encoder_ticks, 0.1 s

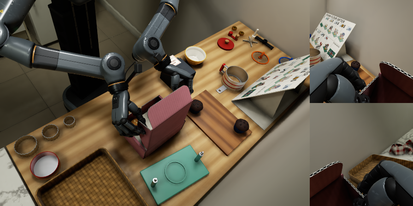R joints 25 71 -46 112 6 -67 154, 646 -350 177, 73 21 -65, 28 -96 1, 1, tips 18 35 123, 24 55 125, 6 51 124, -14 60 120. L joints 72 8 -82 70 14 -78 160, 682 -160 181, 60 -46 -65, -61 -79 0, 0, tips 18 -36 123, 24 -55 126, 6 -51 124, -14 -59 120. Torso joints 727. Base. Camera 819 -636 819, -26 51 -82, 78 62 13
2329,2857,1530,3322,2111,1281,3799,1,18,35,123,24,55,125,6,51,124,-14,60,120,2873,2143,1119,2847,2207,1156,3871,0,18,-36,123,24,-55,126,6,-51,124,-14,-59,120,727,0,0,2048

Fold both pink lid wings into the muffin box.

2270,2835,1561,3334,2059,1303,3810,0,18,42,120,23,43,121,6,48,123,-14,61,120,2851,2147,1102,2874,2172,1158,3907,0,18,-45,120,23,-41,120,6,-49,123,-14,-60,120,726,0,0,2048
